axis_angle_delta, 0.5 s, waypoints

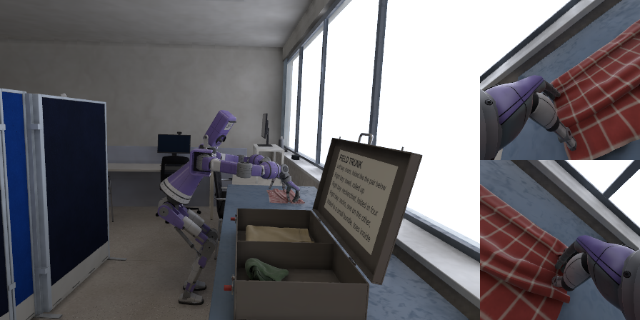R 686 -196 17, -13 -1 -99, 99 7 -13, 16, tips 15 31 124, 21 62 125, 4 62 125, -12 63 121. L 627 136 28, -5 0 -100, -100 -6 5, 94, tips 15 8 124, 21 -100 125, 4 -102 125, -13 -102 122. Base. Camera 307 -2293 543, 1 99 -12, 100 -1 3

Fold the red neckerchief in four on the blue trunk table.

right position: 0.0 0.0 0.0; thumb: 0.0 0.0 0.0; index: 0.0 0.0 0.0; middle: 0.0 0.1 0.0; ring: 0.0 0.0 0.0
left position: 0.6 0.1 0.1; rotation: -0.20 0.94 0.29 0.2; gripper: 7.8; thumb: 0.0 -1.0 0.0; index: 0.0 0.6 -0.1; middle: 0.0 0.9 0.0; ring: 0.0 0.9 0.0
base: 0.0 0.0 0.0
